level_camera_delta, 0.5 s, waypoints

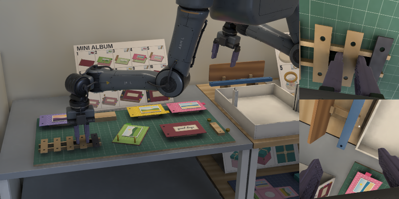R 328 510 1735, -13 98 12, 70 18 -69, 94. L -247 670 1284, 0 100 0, 97 0 22, 23. Base. Camera 702, 0 37 93, 100 1 0

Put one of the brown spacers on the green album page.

L507472500500509500494 B500500500
